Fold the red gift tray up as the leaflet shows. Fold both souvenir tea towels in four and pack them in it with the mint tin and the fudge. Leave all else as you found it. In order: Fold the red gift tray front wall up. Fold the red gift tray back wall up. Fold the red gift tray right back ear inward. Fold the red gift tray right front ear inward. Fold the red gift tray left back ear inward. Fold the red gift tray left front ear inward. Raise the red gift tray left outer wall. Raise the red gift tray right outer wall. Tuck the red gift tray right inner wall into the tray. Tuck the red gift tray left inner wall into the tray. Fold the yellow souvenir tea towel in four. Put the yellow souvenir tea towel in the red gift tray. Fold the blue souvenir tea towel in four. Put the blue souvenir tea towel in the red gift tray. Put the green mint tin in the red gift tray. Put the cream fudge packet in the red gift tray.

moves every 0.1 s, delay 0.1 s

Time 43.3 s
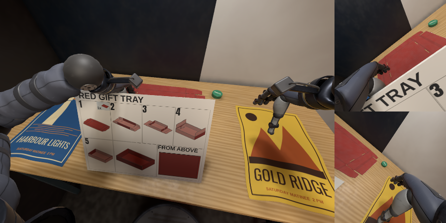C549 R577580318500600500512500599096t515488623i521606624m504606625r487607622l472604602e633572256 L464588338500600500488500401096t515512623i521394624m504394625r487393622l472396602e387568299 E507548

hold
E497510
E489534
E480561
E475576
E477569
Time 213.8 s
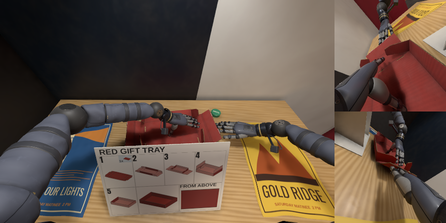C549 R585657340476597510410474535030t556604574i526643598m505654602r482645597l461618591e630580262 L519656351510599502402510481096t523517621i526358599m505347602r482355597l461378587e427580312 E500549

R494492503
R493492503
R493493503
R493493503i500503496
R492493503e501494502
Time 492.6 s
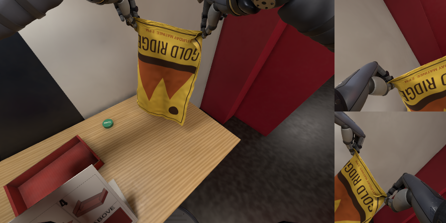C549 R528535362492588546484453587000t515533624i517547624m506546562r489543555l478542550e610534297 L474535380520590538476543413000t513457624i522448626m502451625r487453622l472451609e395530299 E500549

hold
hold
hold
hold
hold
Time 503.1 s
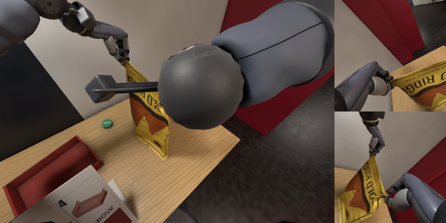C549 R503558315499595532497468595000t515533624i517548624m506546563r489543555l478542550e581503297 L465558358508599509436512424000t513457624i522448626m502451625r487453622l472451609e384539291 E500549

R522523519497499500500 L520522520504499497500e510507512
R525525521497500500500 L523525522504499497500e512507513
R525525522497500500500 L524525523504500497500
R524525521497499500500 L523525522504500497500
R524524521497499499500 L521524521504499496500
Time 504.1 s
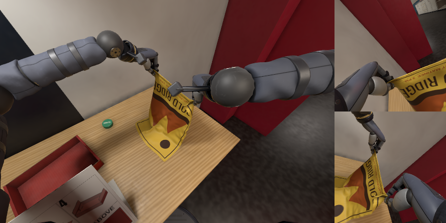C549 R528584338499598521497479598000t515533624i517548624m506546563r489543555l478542550e610529295 L489584380519596522438529427000t513457624i522448626m502451625r487453622l472451609e401553306 E500549

R524523521497499500500 L522523521504500496500
R523521519497500500500 L520520519504500497500
R521518517 L518517518503499498500e520510509
R520517516498500499500 L517516517503499498500e519507508
R519516516 L516516517503500498500e519509507
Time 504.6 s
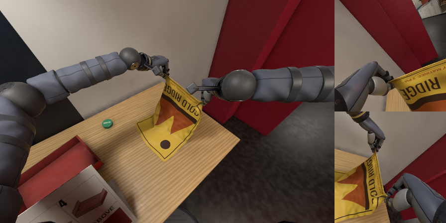C549 R539595348499599516496484599000t515533624i517548624m506546563r489543555l478542550e617536291 L501595390523593527440536428000t513457624i522448626m502451625r487453622l472451609e412560312 E500549

R520517516498500500500 L516516517503500498500
R519516515 L516514516503500498500
R513510509 L510509511
R506504503
L498500501
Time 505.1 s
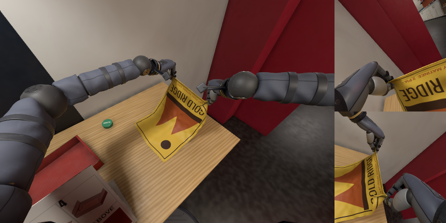C549 R546601354499599514497486599000t515533624i517548624m506546563r489543555l478542550e619540288 L508601397526592530441540430000t513457624i522448626m502451625r487453622l472451609e419564314 E500549

hold
hold
hold
hold
hold
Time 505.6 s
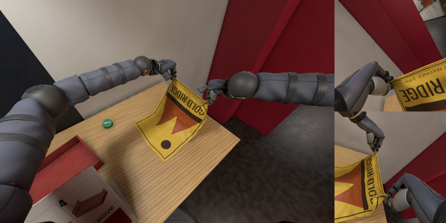C549 R547601355499599514497486599000t515533624i517548624m506546563r489543555l478542550e620540288 L508601397526592531441540430000t513457624i522448626m502451625r487453622l472451609e420564314 E500549

R501501499
hold
L499500501e500494501
Le500484502
Le500477502
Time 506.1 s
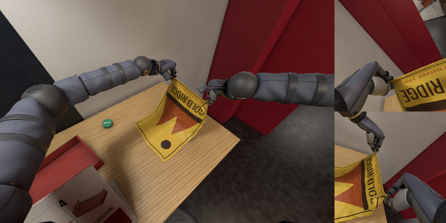C549 R546601355499599514497486599000t515533624i517548624m506546563r489543555l478542550e620540288 L508601397526592531441540430000t513457624i522448626m502451625r487453622l472451609e420561315 E500549

Le501476502
Re499499500 Le503475502
Le504476501
Le506475501
Le506482501
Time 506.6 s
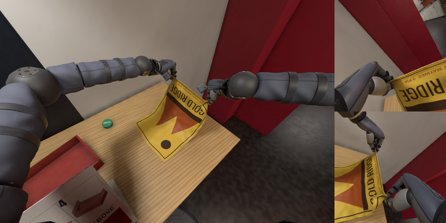C549 R546601355499599514497486599000t515533624i517548624m506546563r489543555l478542550e620540289 L508602397526591531441540430000t513457624i522448626m502451625r487453622l472451609e422549315 E500549

hold
hold
hold
hold
hold
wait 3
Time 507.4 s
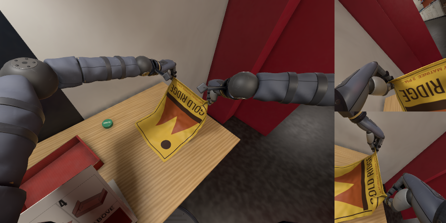C549 R546601355499599514497486599000t515533624i517548624m506546563r489543555l478542550e619539289 L508601397526592531441540430000t513457624i522448626m502451625r487453622l472451609e422546316 E500549

R504502508499499499500 L502502509501500499500
R507504517498498499500 L505503517502501498500
R509506521 L506504521503501498500
R510506521498498499500 L507503521503501498500e517512504
R509505520 L506504520503501498500
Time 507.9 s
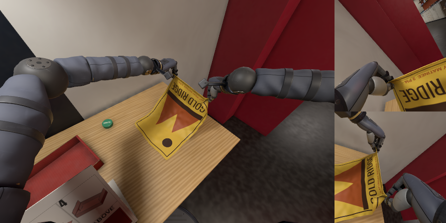C549 R549602363499599511494489599000t515533624i517547624m506546563r489543555l478542550e618540290 L511603405529590533441544432000t513457624i522448626m502451625r487453622l472451609e429549317 E500549

R506504517499498500500 L503504518502501498500
R495506504499499500500e496499505 L493505507501501499500
R484508491e493500508 L483507494499501501500
R477508484499500499500e491501510 L477506487499500502500
R476508482e489503511 L476507485498499502500
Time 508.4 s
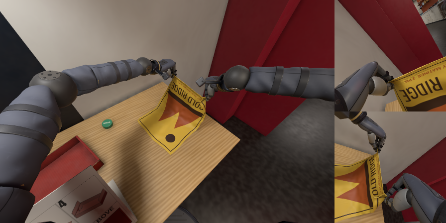C549 R545605364499600510493490599000t515533624i517547624m506546563r489543555l478542550e616540293 L508606407530590533440544434000t513457624i522448626m502451625r487453622l472451609e429555317 E500549

R476509483e489502511 L477507486498500502500
R477511483499499500500e489504511 L478508486498500502500
R478514482e487505512 L478512484498500501500e477496492
R477516480498500499500 L477514482498500501500e473504490
R476518479498500499500 L476517481
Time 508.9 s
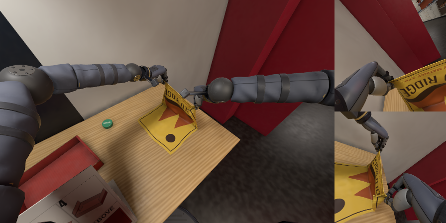C549 R532611355499600508493492599000t515533624i517547624m506546563r489543555l478542550e609542299 L496611398527592530439540432000t513457624i522448626m502451625r487453622l472451609e417550314 E500549

R476519479 L476517481499500501500
R477519480498499499500 L476518481498500501500
R478519480 L477518481
R480522480498500500500 L479520482499500501500
R481525481497500500500e479514512 L480524484
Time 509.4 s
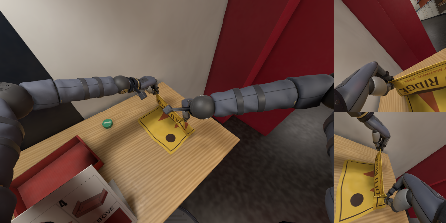C549 R520620345500600506493494600000t515533624i517547624m506546563r489543555l478542550e599547307 L484621388525593528438538431000t513457624i522448626m502451625r487453622l472451609e403557308 E500549

R481527483 L481525485499500501500
R481527484497500499500 L481526485498500501500
R482527483497500499500 L481526485
R483525484497499500500 L482524486499500501500
R490517489 L489515491
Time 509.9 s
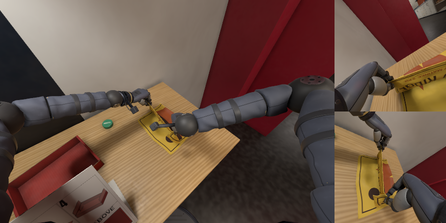C549 R510634336500600501493499600000t515533624i517547624m506546563r489543555l478542550e588556312 L474635380524594526437535430000t513457624i522448626m502451625r487453622l472451609e395566301 E500549

R497507495
L500500500
hold
hold
R509488507501500500500e511489497 L507486509
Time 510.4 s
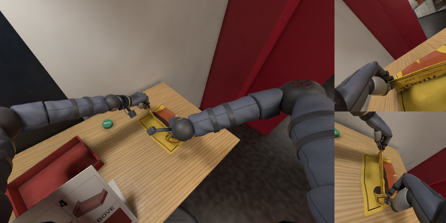C549 R508636334500600500493500600000t515533624i517547624m506546563r489543555l478542550e585559313 L472637378523594525437534430000t513457624i522448626m502451625r487453622l472451609e393568299 E500549

R518474515502500500500e521479493 L515472517501500499500
R524467519502500500500e525475490 L521465520e509485508
R524467519502499500500e523476488 L522465520501500499500e519472516
R522468519502499500500 L520466520501500499500
R522469519502500500500 L519466521502499499500
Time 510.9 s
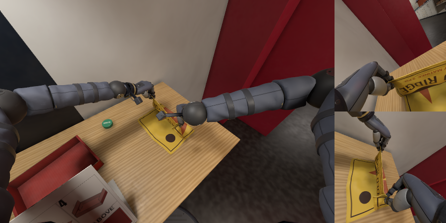C549 R518620344499600504493496600000t515533624i517547624m506546563r489543555l478542550e597547308 L482620388525593527438537431000t513457624i522448626m502451625r487453622l472451609e402555307 E500549

R523476519502500499500 L520475520502499499500
R524482519 L521481520502500499500
R524486519501499500500 L522484520502500498500
R524487518502500500500 L522486520502500498500
R525487518502500500500e517493486 L522486519502500498500
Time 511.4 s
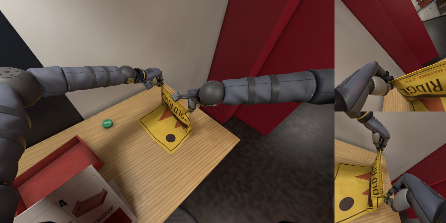C549 R528610353499600507493493600000t515533624i517547624m506546563r489543555l478542550e605542303 L493611397527592529439540432000t513457624i522448626m502451625r487453622l472451609e411550312 E500549

R524488517e514492487 L521487518502500499500
R520495515501500500500 L517494516502500499500
R516502513502500499500 L513501514
R515507512 L511506512501499499500
R512508509501499500500 L508506510
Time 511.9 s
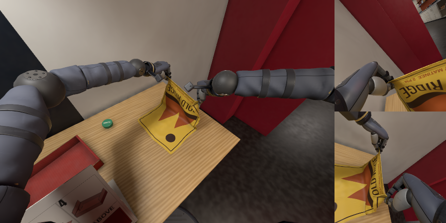C549 R538607361499600510493490599000t515533624i517547624m506546563r489543555l478542550e611540298 L502607405529591531439542433000t513457624i522448626m502451625r487453622l472451609e422554316 E500549

R498510497500496500500 L496508498
R483511485499492499500i507467478 L481510486500500501500
R474512479498490499500 L471510479499500501500
R472513477497490499500 L469511478498500501500e468497488
R475517479498491499500 L473515480e470507488
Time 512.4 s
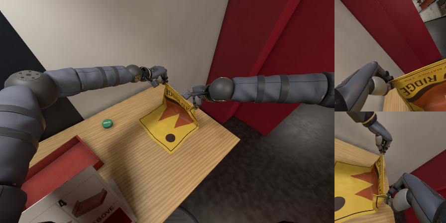C549 R531613356498600507481493598000t515533624i517548624m506546563r489543555l478542550e609544300 L495613399527591530439541432000t513457624i522448626m502451625r487453622l472451609e415554314 E500549

R478521480498492499500 L476520481499500501500
R480524481498492499500e488510510 L478521481499500501500
R480523481498491499500e489510509 L477521481498500501500
R478523480498491500500e488513509 L476521480498500501500
R479523480498492500500e487514509 L477521481499500501500
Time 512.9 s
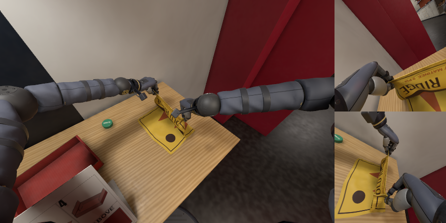C549 R518624346498600504466496594000t515533624i517548625m506546563r489543555l478542550e603549305 L482624389526592528438538431000t513457624i522448626m502451625r487453622l472451609e402562306 E500549

R482523482499492499500 L480522484499500501500
R485523485499491499500 L483521486499500501500
R486523486498491499500 L484521487499500501500
R487523486498492499500 L485521487498500501500
R486523486499492499500 L484521488
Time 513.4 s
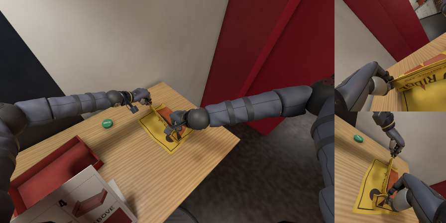C549 R510634338499600501454498589000t515534624i517548625m506546563r489543555l478542550e597554308 L474635382524593527438536431000t513457624i522448626m502451625r487453622l472451609e395568301 E500549

R487522486499492499500e489512505 L485520488499500501500
R492514491 L490512493
R498506496499498500500
L499500500
hold
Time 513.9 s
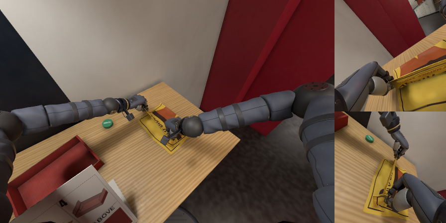C549 R506641334500600500447500585000t515534624i517548625m506546563r489543555l478542550e593559310 L470641378523594526437535430000t513457624i522448626m502451625r487453622l472451609e393571298 E500549

hold
hold
hold
hold
hold
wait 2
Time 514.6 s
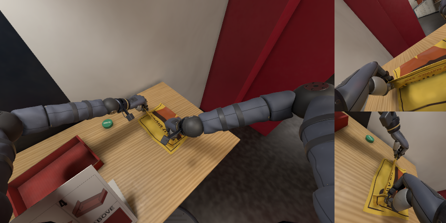C549 R505641334500600500447500585000t515534624i517548625m506546563r489543555l478542550e593559310 L470641378523594525437534430000t513457624i522448626m502451625r487453622l472451609e392571298 E500549

R503499499 L500497502
R509489505501502500500 L506487507
R516478511501504500500 L513476512
R520473513501505500500 L517470514501500499500
R520472513501506501500e516480491 L518470514e506490506
R519472513501506501500e517480489 L517470515e512484511
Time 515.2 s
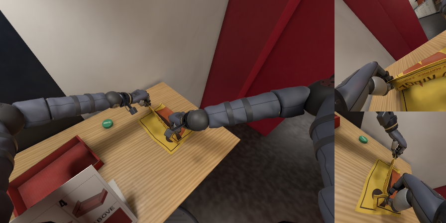C549 R511631339499600502453498588000t515534624i517548625m506546563r489543555l478542550e599552307 L475632382524594526437535431000t513457624i522448626m502451625r487453622l472451609e396566302 E500549

R519472514502505500500e516483489 L517470515501500499500e514478513
R519471515502505500500e513484489 L518468515e515478512
R520473515501506500500e514484489 L518471514501499499500e515482511
R523478516501506500500e514487488 L520477516502500499500
R525485517502506500500e516491487 L522484517502500499500
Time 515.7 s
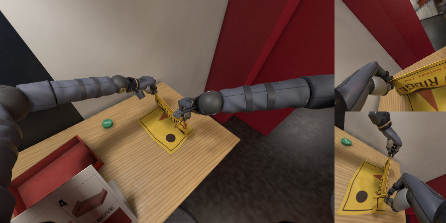C549 R520617346498600504462495592000t515534624i517548625m506546563r489543555l478542550e605544303 L484618389525593527438537431000t513457624i522448626m502451625r487453622l472451609e402557307 E500549

R526489518502506500500 L523488517502500499500
R527489519501506500500 L524488518502500498500
R527489518501506500500 L523488518502500498500
R526491518502506500500 L523490517502500498500
R527504519502505500500 L524502518503500498500
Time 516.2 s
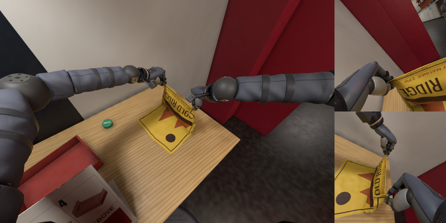C549 R533610356498600507473492596000t515534624i517548625m506546563r489543555l478542550e612541296 L497611399528591530439541432000t513457624i522448626m502451625r487453622l472451609e415555313 E500549

R528517521501505500500e507509495 L525516519503500498500
R529524522501505500500e505512497 L525524521503500498500
R528525522501504500500e505512497 L524524522503499498500
R525530519501502500500e503515499 L521528519
R518531514e500516502 L515529514
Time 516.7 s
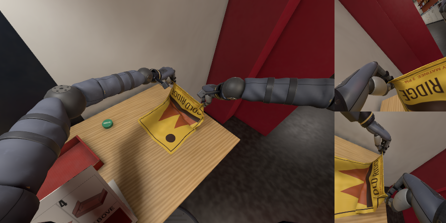C549 R548618367498600509482490598000t515534624i517548624m506546563r489543555l478542550e616545294 L510618409531589534441546434000t513457624i522448626m502451625r487453622l472451609e433568316 E500549

R502521500500499499500e497511503 L499521501500500500500
R485508487499498499500 L484508489500500501500
R476501480499497499500t504531486i506469481 L475499482499500502500
R474499479499497499500t503523491i505476487m500500499 L474498479
R477500479499497499500t502518494i503481491 L475499480498500502500
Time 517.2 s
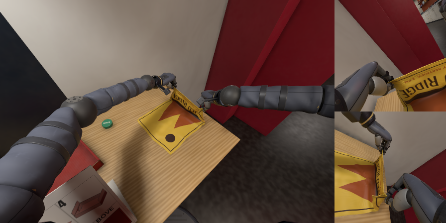C549 R546626366498600509480491597000t515534624i517548624m506546563r489543555l478542550e614550295 L509626408530589533440545433000t513457624i522448626m502451625r487453622l472451609e434574315 E500549

R478502480498496500500t502520493i504480490 L477501480
R477506480498495500500t503523491i505476487 L475505479498500502500
R473509478498494500500t503527489i505474485e489501509 L472509477498500502500
R471511478498494499500t503524491i505477488e486502511 L470510477498500502500
R472511478498494499500t503527489i505474485e486506512 L471511478
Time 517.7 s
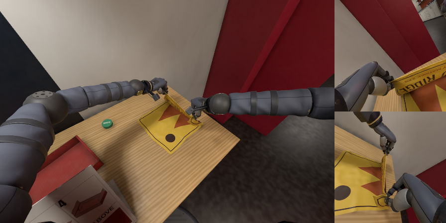C549 R533628355498600506472494596000t515534624i517548624m506546562r489543555l478542550e610552299 L496629397527591531439541432000t513457624i522448626m502451625r487453622l472451609e416569312 E500549

R474512478498494499500t504530487i506471483e488508510 L472512478498501502500
R475511479499494500500t504533485i507468480e486508510 L473511479498500502500
R477514480499493500500t504534483i507466478e486511509 L475513480498500501500
R479515482498492499500e487511508 L477515482498500501500
R480516484498492499500t505534484e487509508 L479515484
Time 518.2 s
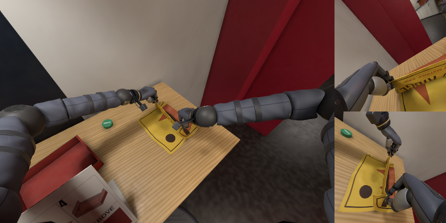C549 R518635344499600503461497592000t514534624i517548625m506546562r489543555l478542550e602556305 L482635387525593528438538431000t513457624i522448626m502451625r487453622l472451609e401573304 E500549

R481516485498492500500t507529486i507470480e485508508 L480515484499501501500
R481515485499492500500t509519491i504484488 L481515483498501501500
R482513486500493500500t508514493i503488491 L483514485498500501500
R489509491500496500500i502491493 L489510490499500501500
R496503497
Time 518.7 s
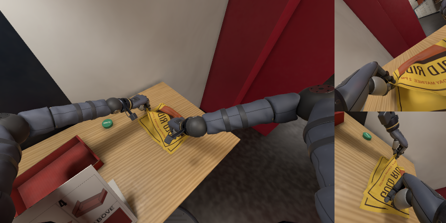C549 R508643335500600501448499585000t510551617i521530616m506546562r489543555l478542550e595561309 L472643378523594526437535430000t513457624i522448626m502451625r487453622l472451609e394575298 E500549

Rt508513494
Rt507509496i502493495
Rt506502500i501501500m500501498r500501498l500501498
Rt505494503i499508505
Rt504486506i498515507m500501498r500501498
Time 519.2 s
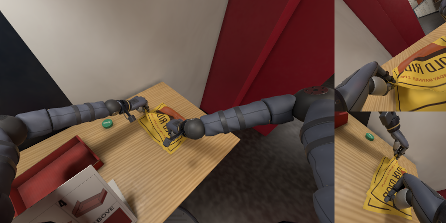C549 R507643334500600501447499585000t510551617i520531616m506546561r490544554l478542550e594562309 L471644378523594525437534430000t513457624i522448626m502451625r487453622l472451609e393575297 E500549

Rt504485506i499516507m500499501r500500501l501499501
Rt504487505i500513505m500498504r500499503l501498503
R498498502t504489504i500512504m500498506r500498505l501498504 L497503498
R494494504i500511504l501499504 L492509495502500499500
R492492506t504492503m500499504r500499503 L489513493503500498500
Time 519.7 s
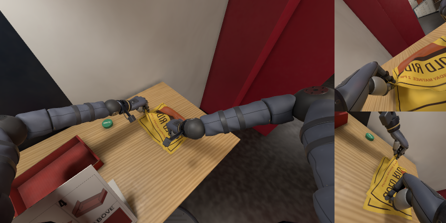C549 R507643335500600500447499585000t509544620i519537620m506545564r490543557l478541551e594561309 L470644377523594525437534430000t513457624i522448626m502451625r487453622l472451609e393575297 E500549

R491492506i501511504l501500502 L489513493502500497500
R491492506i501511504r500500501 L490512494502500497500
R492492506r500500501 L489513494502500498500
R495494504t503493502i501510503 L492509496502500499500
L497503498
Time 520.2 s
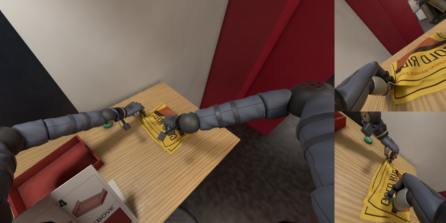C549 R502639338500600501447499585000t509542621i520539621m506544568r490542560l479541554e590558312 L464651374527592530439540432000t513457624i522448626m502451625r487453622l472451609e389581290 E500549

Ri502510503
Ri502509503
Ri502509503
Rt502495502i502509503m500500501
Rt500486503i500522505m500498511r500498504l501499501
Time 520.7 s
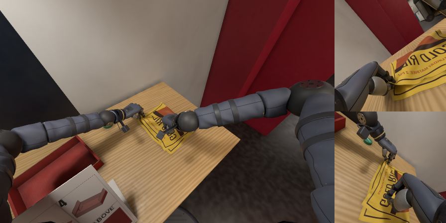C549 R502638338500600501447499585000t510537623i521543623m506544568r490542560l479541555e590558312 L464652374527591530439541432000t513457624i522448626m502451625r487453622l472451609e389582290 E500549

R500500500t498470504i502540506m499508535r500497525l503494511
Rt502461501i504553502m498535553r497523555l501503538
Rt503463497i502547496m498557545r494555557l496534552
Rt504476496i500527495r497562537l492564538
Ri499514496r500546509l495557514
